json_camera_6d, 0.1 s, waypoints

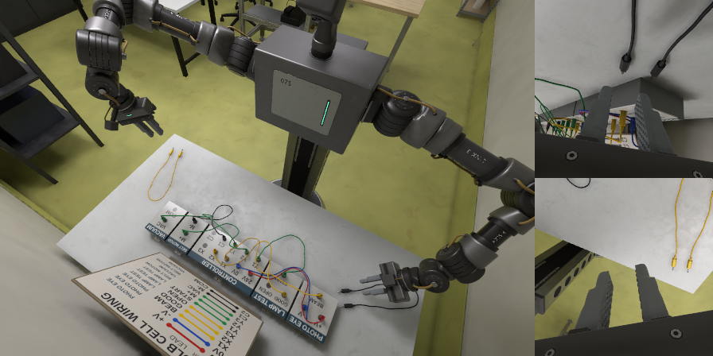R -373 -153 791, 24 47 85, -97 15 20, 26. L 331 369 806, -71 42 56, 2 81 -58, 26. Base. Camera 946, 3 -53 -84
{"right": {"position": [-0.373, -0.153, 0.791], "rotation": [0.035, 0.871, -0.490, -0.969, 0.149, 0.195], "gripper": 0.026}, "left": {"position": [0.331, 0.369, 0.806], "rotation": [0.705, 0.398, 0.587, 0.025, 0.814, -0.581], "gripper": 0.026}, "base": [0.000, 0.000, 0.000]}

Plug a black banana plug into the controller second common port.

{"right": {"position": [-0.373, -0.152, 0.790], "rotation": [0.035, 0.871, -0.490, -0.969, 0.149, 0.195], "gripper": 0.026}, "left": {"position": [0.333, 0.379, 0.820], "rotation": [0.686, 0.363, 0.631, 0.042, 0.846, -0.532], "gripper": 0.026}, "base": [0.000, 0.000, 0.000]}
